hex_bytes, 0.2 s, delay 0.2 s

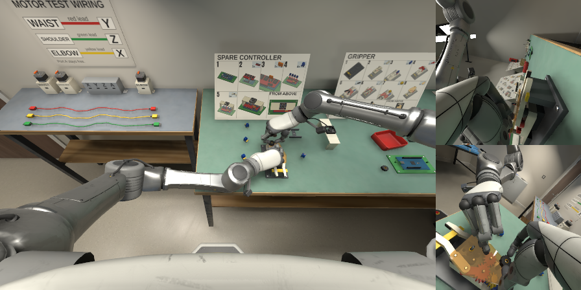R 226 611 440, -4 100 0, -100 -4 -4, 9, tips 17 32 123, 18 67 122, 7 47 69, -11 45 61. L 223 613 388, 32 59 74, -88 47 0, 0, tips 23 -48 87, 18 -55 135, 7 -47 80, -11 -43 71. Base. Head 0 55. Camera 1529, 0 82 57, 100 0 0

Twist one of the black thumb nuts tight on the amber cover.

8077F97F97F67F19CED7B7F27B88007F484D8098007FA82F8007EC82D800800800800800800FFF800800800800800800800800800800800800800800800800800
